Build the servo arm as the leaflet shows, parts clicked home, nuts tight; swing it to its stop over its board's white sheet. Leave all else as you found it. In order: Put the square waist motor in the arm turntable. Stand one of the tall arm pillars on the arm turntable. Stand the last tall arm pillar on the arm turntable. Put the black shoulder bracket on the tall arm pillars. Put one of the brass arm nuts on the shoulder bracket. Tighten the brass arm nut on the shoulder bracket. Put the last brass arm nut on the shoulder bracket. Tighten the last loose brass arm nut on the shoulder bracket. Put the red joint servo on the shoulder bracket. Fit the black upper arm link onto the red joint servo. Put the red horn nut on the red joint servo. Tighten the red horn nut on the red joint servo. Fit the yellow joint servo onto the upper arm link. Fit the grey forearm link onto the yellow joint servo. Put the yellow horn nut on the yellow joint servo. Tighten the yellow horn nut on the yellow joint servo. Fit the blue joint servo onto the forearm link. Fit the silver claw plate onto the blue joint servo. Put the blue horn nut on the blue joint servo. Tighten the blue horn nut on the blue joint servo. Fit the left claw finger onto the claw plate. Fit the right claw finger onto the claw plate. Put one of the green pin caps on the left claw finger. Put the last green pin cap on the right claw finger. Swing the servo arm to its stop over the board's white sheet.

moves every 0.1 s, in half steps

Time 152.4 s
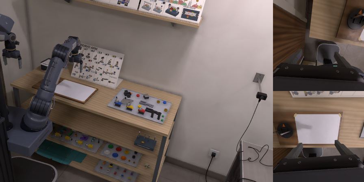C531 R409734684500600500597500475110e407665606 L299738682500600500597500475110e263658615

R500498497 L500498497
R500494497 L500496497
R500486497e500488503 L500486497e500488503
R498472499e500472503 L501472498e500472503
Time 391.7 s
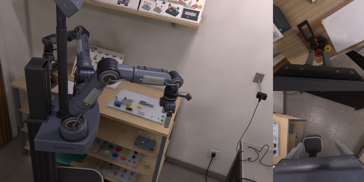C531 R561696510500600500500500400110e485626492 L358748707500600501558501419026e424658678

hold
hold
L500494500
L498484499
L506472499500498500500
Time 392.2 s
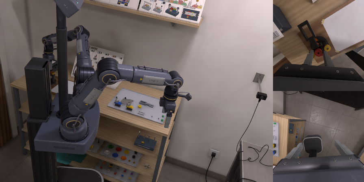C531 R561696510500600500500500400110e485626493 L358747707500600500559500419033e424657678

L520464500500494500500
L545470504500486500487
L574488506500476500500
L594502509498470499500
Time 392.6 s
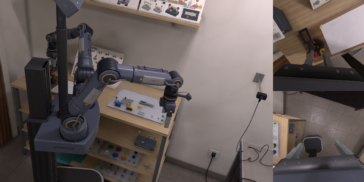C531 R561696510500600500500500400110e485626493 L365741708500600500565501424031e432651676

L605508507498466499500
L609510503500464500500e571472483
L607510499500464500500e569474479
L605510497500464500500e561474476
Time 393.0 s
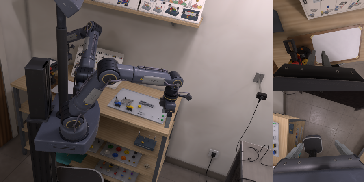C531 R561696510500600500500500400110e485626493 L391744709500600500584500446020e447645672

L605510495500464500500e556474473
L604510489500464497500e554474469
L605510485500462497500
L605510482500462500500
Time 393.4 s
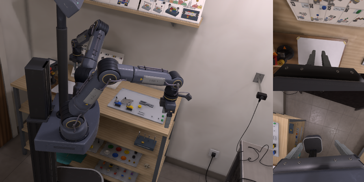C531 R561696510500600500500500400110e485626493 L414746707500600500596500472020e458639665

L601510479500464500500
L602510475500462500500
L600508471498462499500
L597508469498462499500e546488462
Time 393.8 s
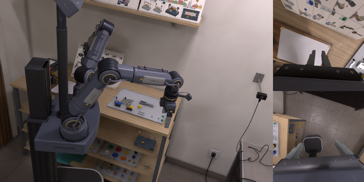C531 R561696510500600500500500400110e485626493 L437749702499600500600501499020e468634656

L598510464501462498500e550492460
L596512460501462498500
L594510456500464500500
L592508452498464499500
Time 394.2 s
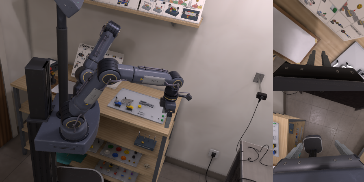C531 R561696510500600500500500400110e485626493 L458751694499600500596501527020e479633647

L592510449498462499500
L589510447500462500500
L589510442500462500500
L586510440501462498500e555512431
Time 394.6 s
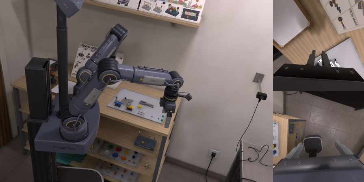C531 R561696510500600500500500400110e485626492 L476753684499600500587501550020e490634635

L586510437501462498500
L582510432500464500500
L579510430498464499500
L579510427500464497500
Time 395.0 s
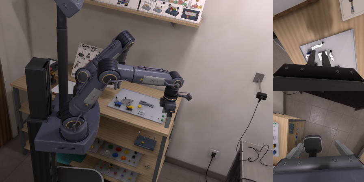C531 R561696510500600500500500400110e485626492 L497756668499600500567500575020e500637618

L577510426500464497500
L574510423500466500500
L570510422500466500500
L558514431498470499500e518530423
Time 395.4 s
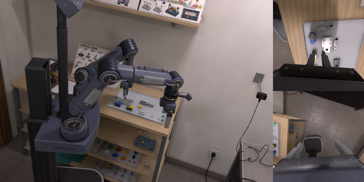C531 R561696510500600500500500400110e485626492 L511758653499600500548500588020e506642598

L544520446498478499500
L527522468500486500500
L510518487
L500510497
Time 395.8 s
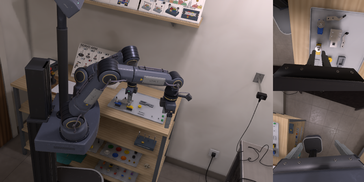C531 R561696510500600500500500400110e485626492 L520763643499600500534500594020e509648590

hold
L497500500
hold
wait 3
L499498502
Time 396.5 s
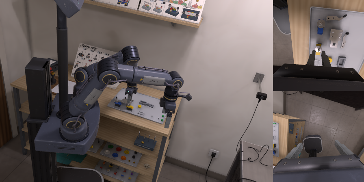C531 R561696510500600500500500400110e485626492 L520763643499600500534500594020e509648591

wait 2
L497500500
hold
L497502500
L497510500
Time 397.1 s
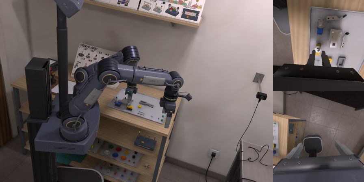C531 R561696510500600500500500400110e485626492 L520764644499600500534500594020e509648591

L497520498
L497526498
L497526500
L499520502
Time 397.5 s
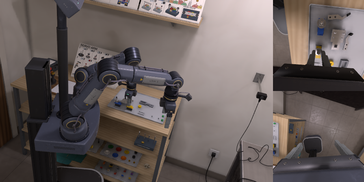C531 R561696510500600500500500400110e485626492 L519770643499600500534500594020e512651593

L500512500
L498506499
hold
hold
L497500500498500499480
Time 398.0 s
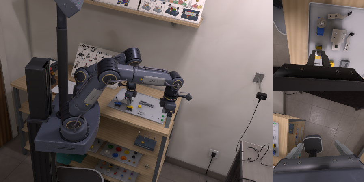C531 R561696510500600500500500400110e485626492 L520771643499600500534500594020e513651594

hold
hold
hold
hold
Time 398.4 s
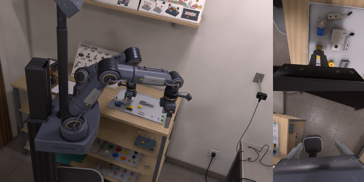C531 R561696510500600500500500400110e485626492 L520771643500600500534500594011e513651595

hold
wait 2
L498490499
L497478500
L490460510500502500500
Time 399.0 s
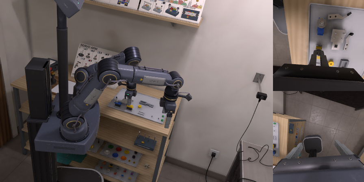C531 R561696510500600500500500400110e485626492 L520769643500600499534501594011e511650594

L477448523500506500500
L457446543500514500500e474464521
L441452561500522500500e477466543
L429466569500524500500
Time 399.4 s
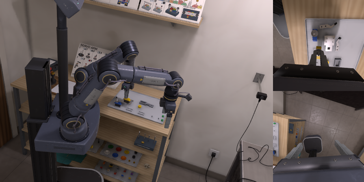C531 R561696510500600500500500400110e485626492 L511758652500600499544500590011e506642599

L424478570502526501500
L421482570502526501500
L422482569500526500500
L421484568500526500500
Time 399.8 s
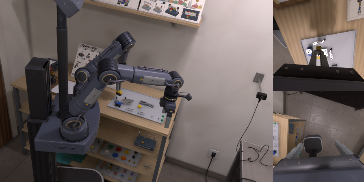C531 R561696510500600500500500400110e485626492 L497754666500600500558500581011e499636617

L416484567500526500500
L414482563500526500500
L415482561502528501500
L415482558502528501500e459494557
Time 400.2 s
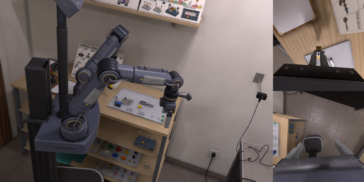C531 R561696510500600500500500400110e485626492 L477750682500600500575500566011e489632632

L412482559500528500500e457498556
L412484556500526500500e457500553
L409484554502526501500e457502550
L411482550502526501500e456504547
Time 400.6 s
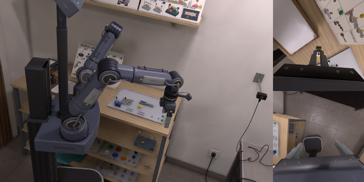C531 R561696510500600500500500400110e485626492 L458747695500600500587500549011e480632645

L407482549500528500500e458508548
L406482547500528500500e461512548
L405482545500526500500e462516546
L407482542501526498500e463520545
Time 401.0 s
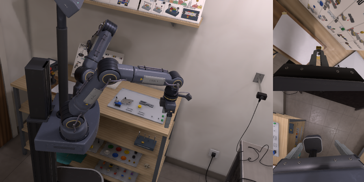C531 R561696510500600500500500400110e485626492 L438743706500600499595500530011e471635655

L404482540503528500500
L402482539502526501500
L399482536500526500500
L402484533500526500500
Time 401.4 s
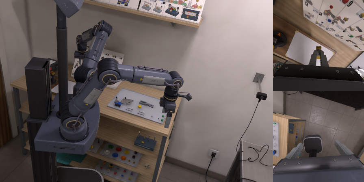C531 R561696510500600500500500400110e485626492 L417740715500600500600500510011e462640665

L400482532502528501500
L398482531502528501500
L395482528500526500500
L398482525500526500500
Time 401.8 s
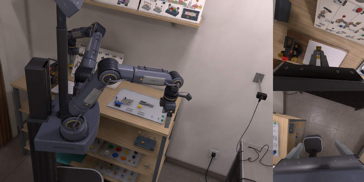C531 R561696510500600500500500400110e485626493 L398737721500600500600500492011e449648674

L399482523502526501500e436544531
L396484521502526501500e428548528
L403488519503524500500e424546520
L419500514503520500500
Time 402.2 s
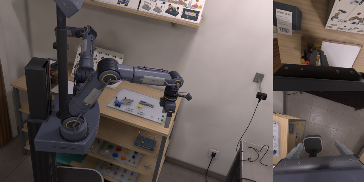C531 R561696510500600500500500400110e485626493 L374733727500600500595500470011e434658680

L444514507500514500500
L470516503
L492512501
L498506499502500501500
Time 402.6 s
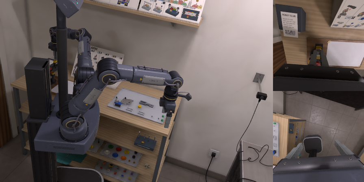C531 R561696510500600500500500400110e485626492 L366736729500600500593500464011e427663682

hold
hold
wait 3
L501498496
hold
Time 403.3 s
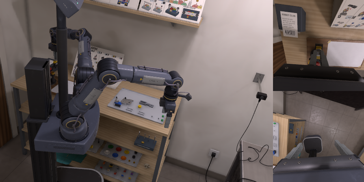C531 R561696510500600500500500400110e485626493 L366737728500600500593500464011e427663682

hold
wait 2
L500504497500502500500
L500508497
L500510497
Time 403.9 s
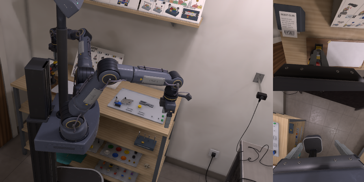C531 R561696510500600500500500400110e485626493 L366738728500600500593500463011e427663682

L500510497
L498510499
L498510499
L498510499
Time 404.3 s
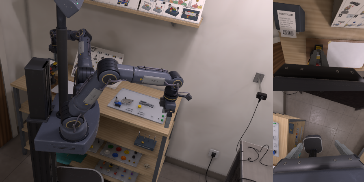C531 R561696510500600500500500400110e485626493 L366741728500600500593500463011e427664682

L498510499
L498510499
L498508499
L498508499
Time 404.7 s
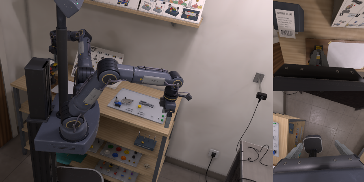C531 R561696510500600500500500400110e485626493 L366743728500600500593500463011e427665683

L498508499
L498508499
L498506499
L500506497
L500508497
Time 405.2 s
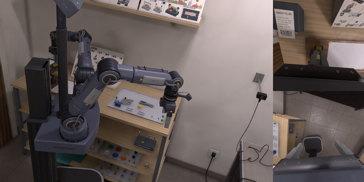C531 R561696510500600500500500400110e485626493 L366744728500600500593500463011e427666683

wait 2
L498502499
L498498499500500500515
L498498499500502500508
hold
L498498499500500500500
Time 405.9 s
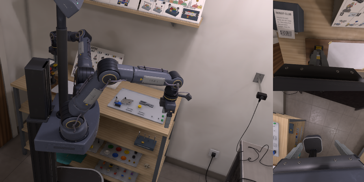C531 R561696510500600500500500400110e485626493 L366744728500600500593500463011e427666683

hold
hold
L500494497
L500478497
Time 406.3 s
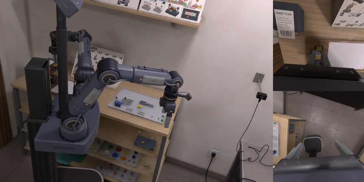C531 R561696510500600500500500400110e485626493 L366744728500600500593500463019e427666683

L502460497
L512452494500496500500
L530460487501492498529
L557478478500486500500
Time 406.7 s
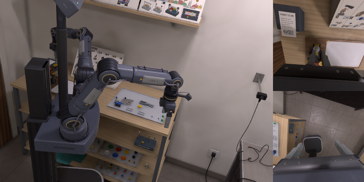C531 R561696510500600500500500400110e485626492 L370735727500600500594500465019e430660681

L584498469500480500500
L597512466500478500500e580454478
L601516464500478500500e578458474
L602518465500476500500
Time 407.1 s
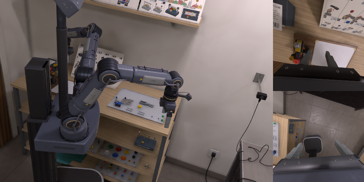C531 R561696510500600500500500400110e485626493 L390737720500600501598501481048e447649675

L601518464498476499500
L598518464498476499500
L602520465498476499500
L601518464500476500500
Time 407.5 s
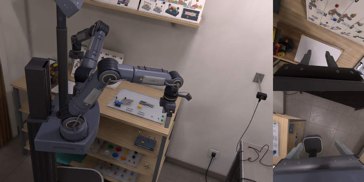C531 R561696510500600500500500400110e485626493 L413742713500600500600500499048e459640666

L598518464500478500500e546476460
L602520465498476499500e548480461
L602520465498476499500e544484463
L598518464500478500500e541486463
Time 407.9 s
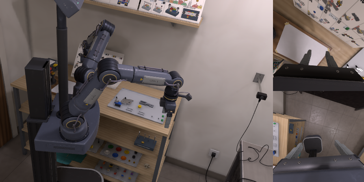C531 R561696510500600500500500400110e485626493 L435746705499600500598501517048e469636657

L598518464501478498500e542490462
L600518465501476498500
L602518465498476499500
L600518465498476499500
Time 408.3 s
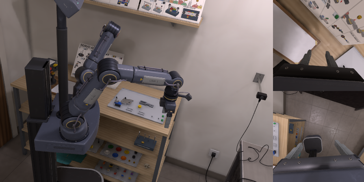C531 R561696510500600500500500400110e485626493 L457750698500600500594500534048e479634649

L600520465500476500500
L601520464500476500500
L601518464501476498500
L600518465501476498500e561522453
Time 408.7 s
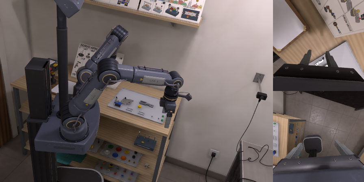C531 R561696510500600500500500400110e485626492 L480755690499600500586500551048e491637640

L598518467498476499500e562528452
L600518465498478499500e558530451
L602518465501478498500e555532449
L600518465501476498500e550534448
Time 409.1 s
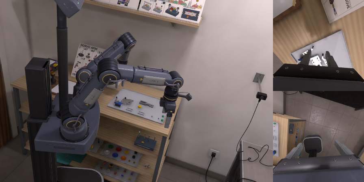C531 R561696510500600500500500400110e485626492 L502759683499600500576500565048e504644629

L600520465498476499500e548540451
L602520465498476499500
L602518465501476498500
L600518465501476498500
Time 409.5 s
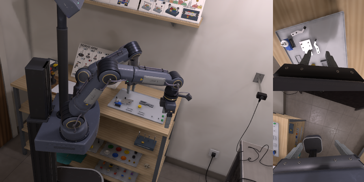C531 R561696510500600500500500400110e485626492 L524764675499600500562500578048e514652618

L601518464500476500500
L600518465500476500500
L602520465501476498500e531558463
L601520467500476497500e527560471
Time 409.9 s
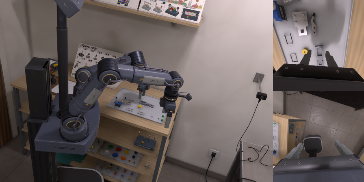C531 R561696510500600500500500400110e485626492 L547768667499600500547500588048e521664609

L594520469500478497500
L577524476501482498500
L555526481500486500500
L529522489
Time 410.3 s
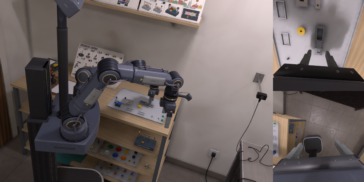C531 R561696510500600500500500400110e485626492 L563773662499600500536500593048e525675607

L507514498500498497500
L497506500
hold
hold
